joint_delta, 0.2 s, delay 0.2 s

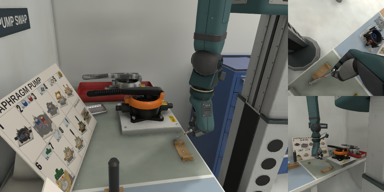R joints -51 75 110 -5 -57, 273 235 126, 19 -57 -80, -25 76 -60, 0, tips 11 41 123, 17 51 124, 7 45 63. Torso joints 982. Base. Camera 455 801 478, -3 -92 -39, -100 2 4

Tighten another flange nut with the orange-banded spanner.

R509425557517491501t502513495i502486494m500500500 B500500500
